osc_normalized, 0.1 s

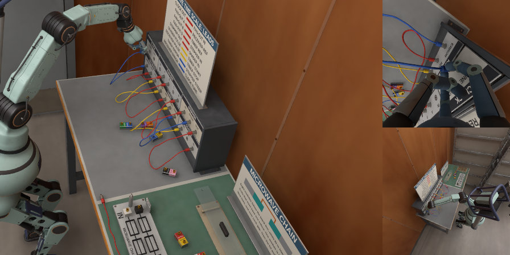R 585 294 198, 48 -1 -88, 88 -2 48, 17, tips 0 28 100, 10 1 142, -11 2 142. Base. Camera -18 -1400 1418, 36 64 -68, 92 -36 16

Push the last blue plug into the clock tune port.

[0.000, 0.000, 0.000, 0.000, 0.000, 0.000, 0.81, 0.000, 0.000, 0.000, 0.000, 0.000, 0.000, 0.000, 0.000, 0.000, 0.000, 0.000, 0.000]
